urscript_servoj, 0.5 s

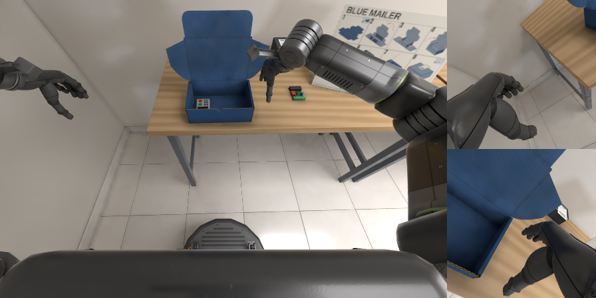R joints 86 38 -77 95 55 -76 55, 585 -154 979, 1 0 -100, 100 3 1, 96, tips 15 -12 123, 21 106 124, 4 106 125, -13 107 122, -28 104 102. L joints 64 84 -50 105 78 -67 21, 463 450 1013, 0 0 -100, -100 1 0, 73, tips 15 -3 124, 21 -91 126, 4 -91 125, -12 -91 122, -27 -92 108. Torso joints 279. Base. Head 0 55. Camera 88 1 1355, 53 0 -85, 0 -100 0
servoj([1.4980, 0.6631, -1.3470, 1.6507, 0.9566, -1.3332, 0.9616]) # right
rq_move(0) # right
set_thumb([0.015, -0.012, 0.123]) # right
set_index([0.021, 0.106, 0.124]) # right
set_middle([0.004, 0.106, 0.125]) # right
set_ring([-0.013, 0.107, 0.122]) # right
set_little([-0.028, 0.104, 0.102]) # right
servoj([1.1179, 1.4731, -0.8667, 1.8386, 1.3552, -1.1652, 0.3676]) # left
rq_move(62) # left
set_thumb([0.015, -0.003, 0.124]) # left
set_index([0.021, -0.091, 0.126]) # left
set_middle([0.004, -0.091, 0.125]) # left
set_ring([-0.012, -0.091, 0.122]) # left
set_little([-0.027, -0.092, 0.108]) # left
set_torso([0.279])
set_base([0.000, 0.000, 0.0000])
set_head([-0.0021, 0.9591])

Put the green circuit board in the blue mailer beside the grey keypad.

servoj([1.4866, 0.8295, -1.2980, 1.3596, 1.1275, -1.1461, 0.5319]) # right
set_index([0.022, 0.106, 0.125]) # right
set_middle([0.004, 0.105, 0.125]) # right
servoj([1.1171, 1.4725, -0.8674, 1.8373, 1.3548, -1.1642, 0.3665]) # left
rq_move(61) # left
set_little([-0.027, -0.093, 0.108]) # left
set_base([0.000, 0.000, -0.0001])
